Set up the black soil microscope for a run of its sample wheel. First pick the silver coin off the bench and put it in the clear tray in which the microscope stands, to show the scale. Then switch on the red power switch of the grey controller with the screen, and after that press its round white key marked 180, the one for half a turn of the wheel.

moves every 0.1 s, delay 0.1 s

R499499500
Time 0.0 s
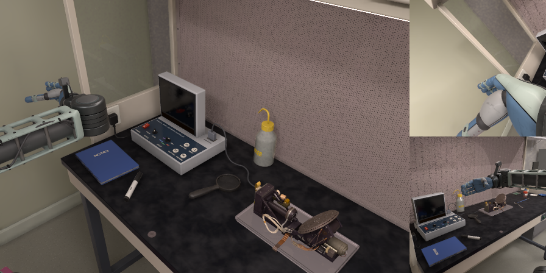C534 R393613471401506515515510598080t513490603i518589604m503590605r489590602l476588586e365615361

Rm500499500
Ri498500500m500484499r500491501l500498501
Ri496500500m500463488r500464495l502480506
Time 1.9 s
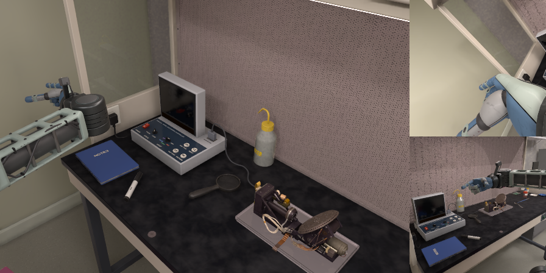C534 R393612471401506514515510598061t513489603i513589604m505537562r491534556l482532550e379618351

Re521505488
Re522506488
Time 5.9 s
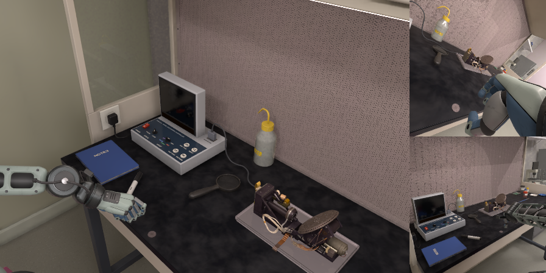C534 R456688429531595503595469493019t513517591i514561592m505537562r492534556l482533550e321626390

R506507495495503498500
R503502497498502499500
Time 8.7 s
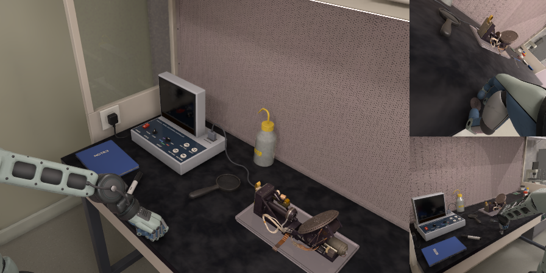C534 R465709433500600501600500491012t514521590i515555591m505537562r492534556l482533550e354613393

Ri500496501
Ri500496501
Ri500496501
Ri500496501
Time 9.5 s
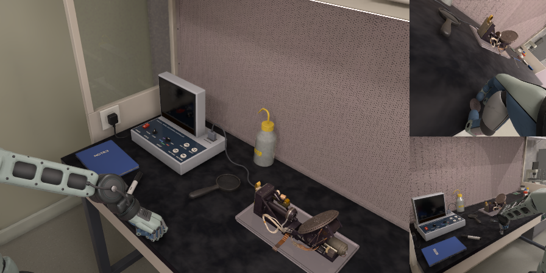C534 R465709433500600501600500491012t514520590i515552591m505537562r492534555l482533550e354613393

Rm500500497l501500498
Ri501496499m500500497r500500498l501500498
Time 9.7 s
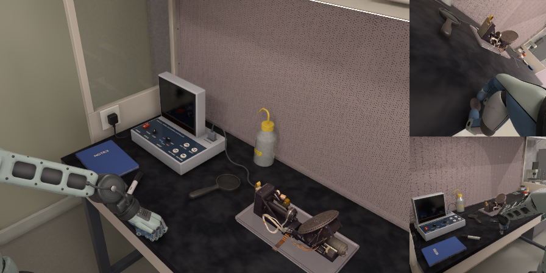C534 R465709433500600500600500491011t514521590i515553591m505537560r492534553l482533548e354613393

hold
hold
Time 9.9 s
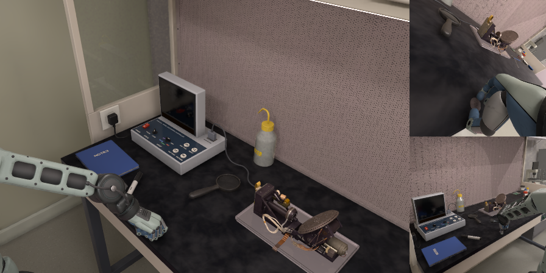C534 R465709433500600500600500491011t514522590i515554591m505537558r492534552l483533547e354613393

R500499499m500500497r500500498l500500498
R500495499
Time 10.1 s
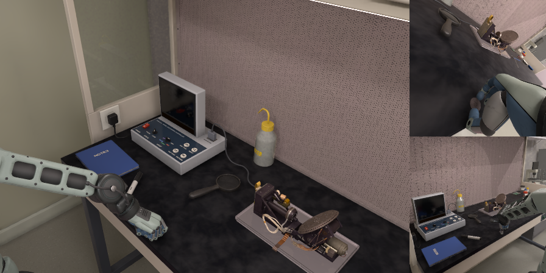C534 R465709433500600501600500491011t514522590i515554591m505537557r492534552l483533547e354613393

R500492499i500495499r500500498
R500489499i500495498r500501498l500501499
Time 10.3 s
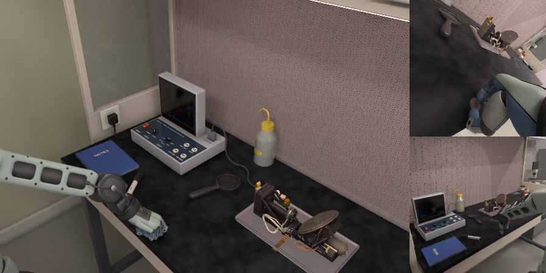C534 R465708433500600500600500491011t514522591i515553591m505537555r492534550l482533545e354614392

R501484500
R505480501
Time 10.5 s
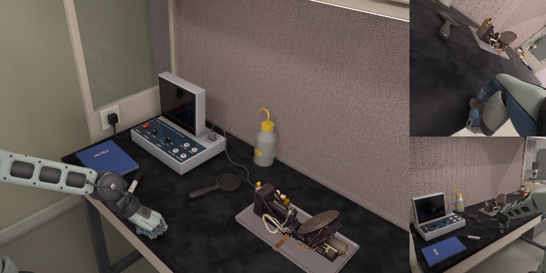C534 R466705432500600500600500491011t514522591i515553592m505537554r492534549l482533545e353614392

R514479503500502498500
R524481505499505496500
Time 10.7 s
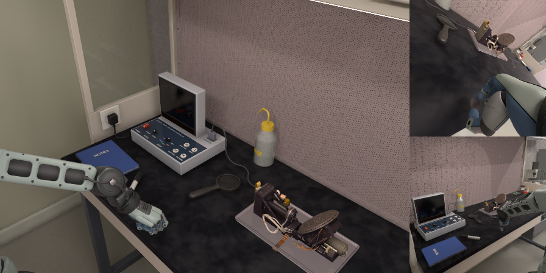C534 R468701433501600500600499491011t514522591i515553592m505537554r492534549l482534544e354614392

R535487506499508494500
R545493508499510492500
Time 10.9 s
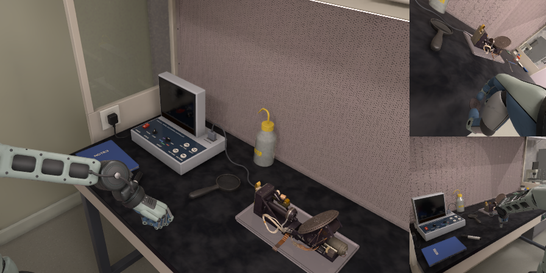C534 R474697434504600499599496486011t514522591i515553592m505537554r492534549l482534544e359612395

R548496509499510492500
R549497509499510492500
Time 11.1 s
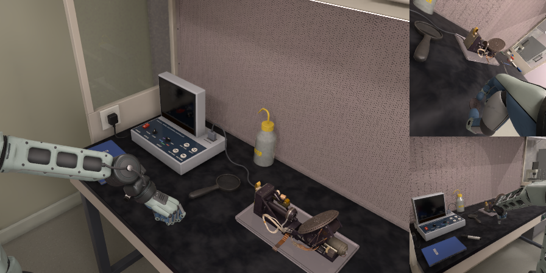C534 R485696436510599498597490478011t514522591i515553592m505537554r492535549l482534544e370611397

R548497509499509492500
R548497510500509491500
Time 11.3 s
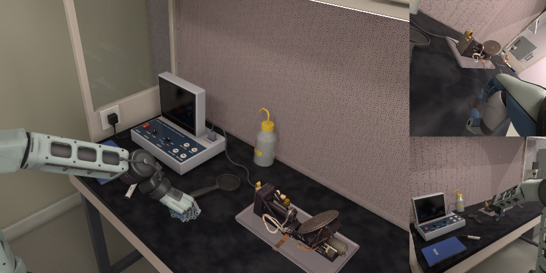C534 R496696438515599496594484471011t514522591i515553592m505537554r492535549l482534544e383611397

R548497510500510491500
R548497509499510492500
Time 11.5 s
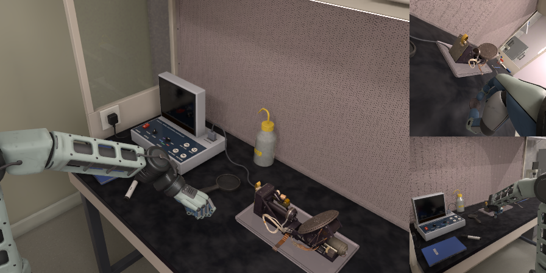C534 R507695440521598495591478465011t514522591i515553592m505537554r492535549l482534544e396612396

R543497508499509493500
R536497507500507493500
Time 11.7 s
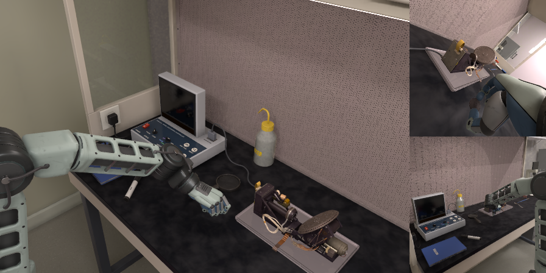C534 R518695442526596492587473458011t514522591i515553592m505537554r492535549l482534544e408614396

R525497505500505495500
R515498503500503497500
